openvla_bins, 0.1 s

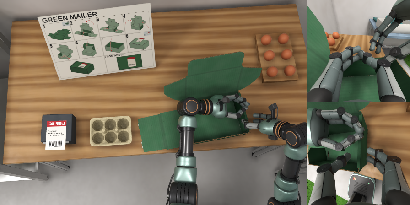R 369 67 1241, -40 -15 91, 91 -17 37, 38, tips 0 -28 146, 12 27 147, -12 27 146. L 351 14 1259, 96 -2 28, 10 96 -27, 0, tips 0 6 145, 12 -3 146, -12 -3 145. Base. Camera 1322, 0 -29 -96

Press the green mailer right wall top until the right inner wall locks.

135 126 129 133 125 107 148 128 121 128 128 135 128 128 135 128 128 128 128 128 128 128 0 128 128 128 128 128 128 128 128 128 128 128 128
